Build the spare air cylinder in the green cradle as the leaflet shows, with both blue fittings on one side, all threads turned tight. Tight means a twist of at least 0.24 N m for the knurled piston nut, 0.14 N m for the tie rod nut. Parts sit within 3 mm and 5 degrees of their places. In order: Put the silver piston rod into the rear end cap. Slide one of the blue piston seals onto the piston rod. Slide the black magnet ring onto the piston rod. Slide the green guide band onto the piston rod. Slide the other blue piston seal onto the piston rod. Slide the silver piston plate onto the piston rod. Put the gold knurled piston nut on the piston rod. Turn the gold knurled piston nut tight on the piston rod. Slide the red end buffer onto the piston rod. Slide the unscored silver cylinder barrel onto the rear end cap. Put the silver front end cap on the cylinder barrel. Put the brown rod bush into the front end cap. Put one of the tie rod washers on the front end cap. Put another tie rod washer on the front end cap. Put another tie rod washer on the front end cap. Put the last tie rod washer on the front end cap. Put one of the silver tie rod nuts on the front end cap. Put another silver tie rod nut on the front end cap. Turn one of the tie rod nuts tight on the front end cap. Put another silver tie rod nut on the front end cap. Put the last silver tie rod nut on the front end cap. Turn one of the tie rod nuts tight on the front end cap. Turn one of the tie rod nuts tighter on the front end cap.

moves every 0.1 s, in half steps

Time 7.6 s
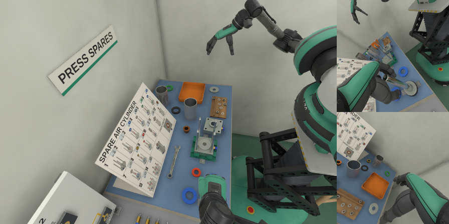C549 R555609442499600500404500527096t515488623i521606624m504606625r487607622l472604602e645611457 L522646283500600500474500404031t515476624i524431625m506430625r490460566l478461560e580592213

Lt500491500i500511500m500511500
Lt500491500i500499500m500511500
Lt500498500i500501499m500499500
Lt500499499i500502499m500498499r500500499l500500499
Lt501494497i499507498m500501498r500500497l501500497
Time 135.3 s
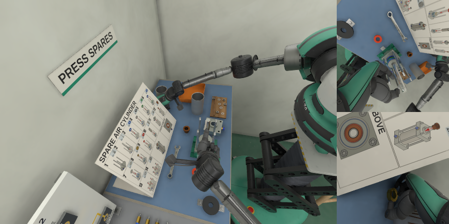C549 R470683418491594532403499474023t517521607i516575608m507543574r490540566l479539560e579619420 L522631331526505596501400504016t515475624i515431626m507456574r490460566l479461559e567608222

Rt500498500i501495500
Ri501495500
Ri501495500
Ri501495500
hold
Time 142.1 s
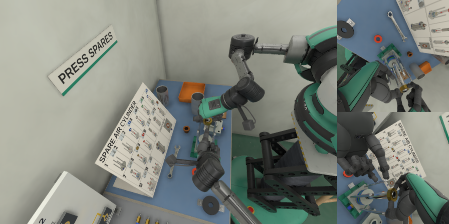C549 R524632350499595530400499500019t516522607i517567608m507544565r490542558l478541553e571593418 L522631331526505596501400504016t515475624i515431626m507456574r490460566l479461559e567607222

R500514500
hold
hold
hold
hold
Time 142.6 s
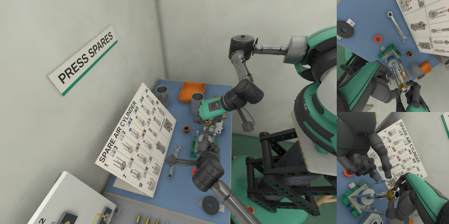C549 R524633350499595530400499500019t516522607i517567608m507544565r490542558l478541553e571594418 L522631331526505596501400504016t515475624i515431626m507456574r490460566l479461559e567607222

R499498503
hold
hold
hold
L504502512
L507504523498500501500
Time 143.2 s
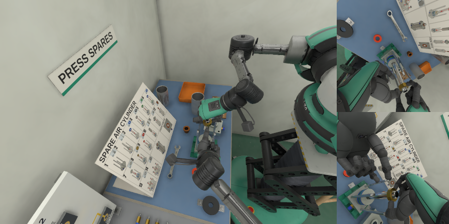C549 R524633350499595530400499500019t516522607i517567608m507544565r490542558l478541553e571594418 L523632333526505596502400505016t515475624i515431626m507456574r490460566l479461559e567607223

L508502530
L507500528
L506500526
L506500521
L505500520
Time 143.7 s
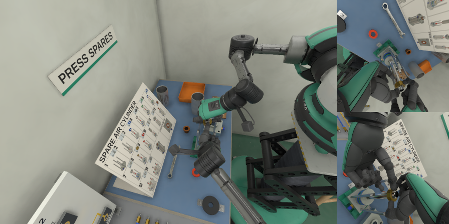C549 R524633350499595530400499500019t516522607i517567608m507544565r490542558l478541553e571594418 L525632340526505596502400505016t515475624i515431626m507456574r490460566l479461559e564610226

L504500516
L503500510
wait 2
Lt500498500i500503500
Lt500495500i500505500
Li500506500
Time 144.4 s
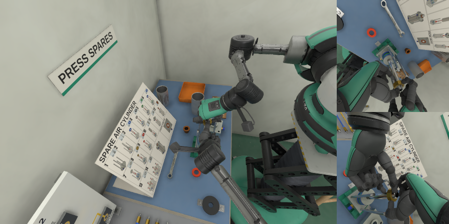C549 R524633350499595530400499500019t516522607i517567608m507544565r490542558l478541553e571594418 L525632341526505596502400505013t515473624i515434626m507457574r490460566l479461559e563611227

Lt500496500i500506500
Lt500496500i500506500
Li501506500
Lt500496500i501506500
Lt500496500i501506500
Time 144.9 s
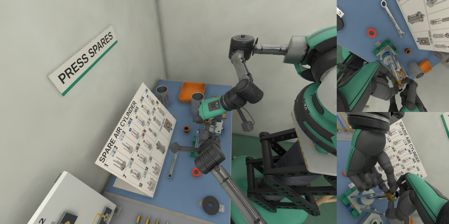C549 R524633350499595530400499500019t516522607i517567608m507544565r490542558l478541553e571594418 L525632341526505596502400505003t515467624i516442626m507457574r490460566l479461559e563611227

Lt500499500i500504499
Lt500496498i501506497r500500499
Lt501491497i502509496m500500497r500500497l501500498
hold
Lm500500497r500500497l501500497
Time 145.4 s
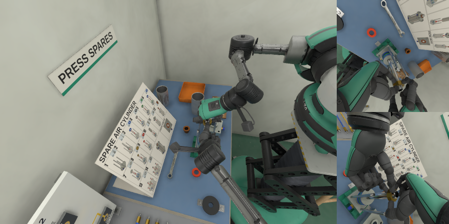C549 R524633350499595530400499500019t516522607i517567608m507544565r490542558l478541553e571594418 L525632341526505596502400505001t515467624i517444625m507456572r490460564l479461558e563611227

Lm500500497r500500497
Lm500500497l501500497
Lm500500497r500500497
hold
Rt500501499i501495498 Lm500500497r500499497l500499498
Rt500501500i500498500
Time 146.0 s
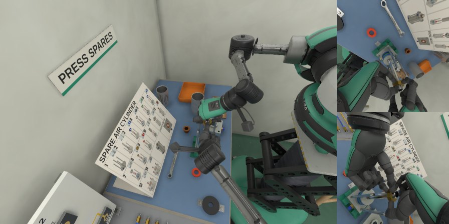C549 R524633350499595530400499500019t516522607i517567608m507544565r490542558l478541553e571594418 L525632341526505596502400505001t515466624i517444625m507456567r490460559l479461553e563611227

Rt500499500i500501500 Lm500500497r500499498
Lr500499498l500499499
Rt499498499i500502499
Rt499497500i500502500 Lm500499499r500499499
Rt497495501i499507500m500500501r500500501l500500501 Lm500499499r499499499l500499499
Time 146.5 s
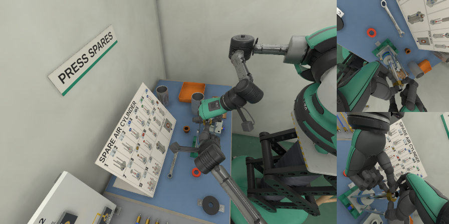C549 R524633350499595530400499500023t516519607i517570608m507544565r490542558l478541553e571594418 L525632341526505596502400505001t515466624i517444625m507456564r490459557l479459552e563611227

Rt499494503i499508500m500499505r500500502l501498503
Rt500497501m500500506
Rt501500499m500500506r500497504l501498503
R501496502t501502498m500500504r500498504l500500502
R501486502m500500503l500500502
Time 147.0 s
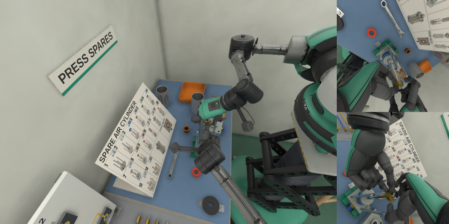C549 R524633350499595530400499500030t516515607i516577608m507543572r490540563l479538557e571593418 L525632341526505596502400505002t515466624i517444625m507455563r490458556l478459551e563611227

R502472504r500500502l500500502
R503460514r500500502 L501498502
R507454528r500500502l500500502e512472523 L501502502
R510458533e515464530 L501516502t502491498r500499500
R509466536e519462533 L501534502
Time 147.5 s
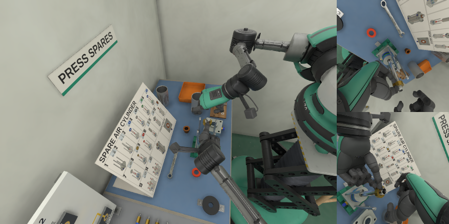C549 R525623355499595530400499500030t516516607i516578608m507544574r490540566l478538559e573587422 L525633341526505596502400505002t515467624i517444625m507455563r490458556l478459551e563611227

R507482541498498501500e526480543 L500548500t502492498i500506498
R506492553494496501500e538498557 L500550500
R508498579490494498500e560512580 L501552502
R508496601486492498500e585514594 L501552502
R511494611483492497500e600526593 L501552502
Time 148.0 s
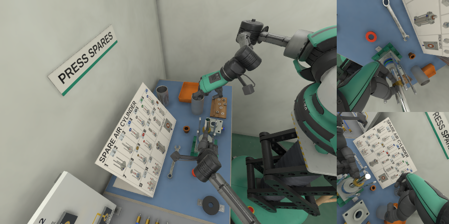C549 R527620373498597523400499496030t516516607i516578608m507544574r490540566l478539560e587587440 L525647341526505596502400505002t516466624i516444625m507455563r490457556l478458551e564615228

R512496613483492497500 L504552503
R510496614485490496500 L501546502
R509496612485490496500 L500536500t501494498i501506498
R510496609483492497500 L500520500t500498499i500502499
R510496605486492498500 L500504500t500501500i500499500
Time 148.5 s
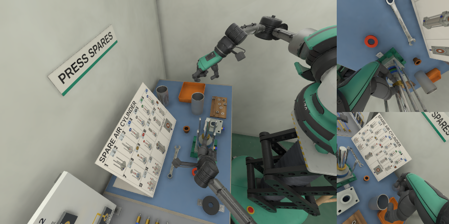C549 R530619403499600507401500487030t516516607i516578608m507544574r490540566l478539560e617592458 L525658341526505596502400505002t516467624i516444625m507455563r490457556l478458551e565619229

R509496585488494499500 L502496499t500501500i500498500
R504498558490496498500 L500494496t500502500i500498500
R501498529 L498496492t500503500i500497500
L496500487t500505500i499494500m500500502r500501501l500501501
L494502479t500503500i499494500m500501505r500503503l501503503
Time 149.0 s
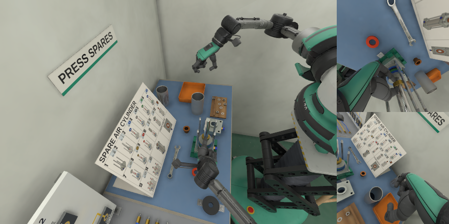C549 R532618416500600499401500484030t516516607i516578608m507544574r490540566l478539560e628591460 L525657339526505596502400505008t516470624i516439625m507455563r490458556l478459551e566618228

L492500470i499496500m500501504r500502506l501502505
L490498467m499501507
L492500466r500500503
L492500466t499500500m500500505r500500502l500500502
L492500470r500500502
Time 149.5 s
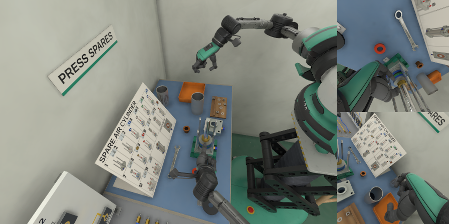C549 R532618416500600500401500484030t516516607i516578608m507544574r490540566l478539560e628591460 L522657331526505596502400505011t515472624i515435626m506457572r490460563l479461556e569615224

L496500482m500500502r500500502l500500502
Lr500500502
Lr500500502l501500502
hold
L500496500
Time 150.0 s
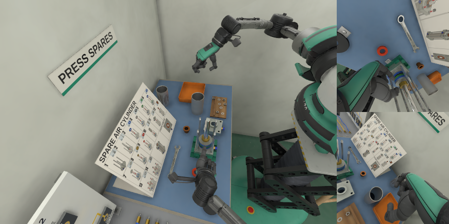C549 R532618416500600500401500484030t516516607i516578608m507544574r490540566l478539560e628591460 L522657328526505596502400505011t515472624i515435626m506457574r490460566l479461559e569614224

L499482498
L499466498
L501452497
L500444496
L498448496
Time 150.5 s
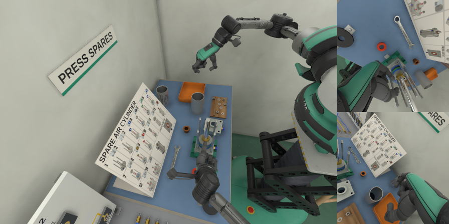C549 R532618416500600500401500484030t516516607i516578608m507544574r490540566l478539560e628591460 L521646328526506596502400505011t515472624i515435626m506457574r490460566l479461559e570611222

L498462496
L499478498
L500492500
hold
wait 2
Lt515495500i500489501m500498504r500500501
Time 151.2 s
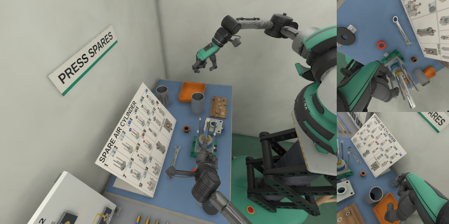C549 R532618416500600500401500484030t516516607i516578608m507544574r490540566l478539560e628591460 L521642327526505596502400505011t515472624i515435626m506457574r490460566l479461559e569609221

Lt539476492i501460497m498489532r500500517l500501504
Lt549458477i505439485m496446551r496473548l496493528
Lt534445462i506442475m496404529r492422546l487460544
Lt502445456i509466479m500404493r493403514l478424524
Lt493466471i507486488r497425483l484426496
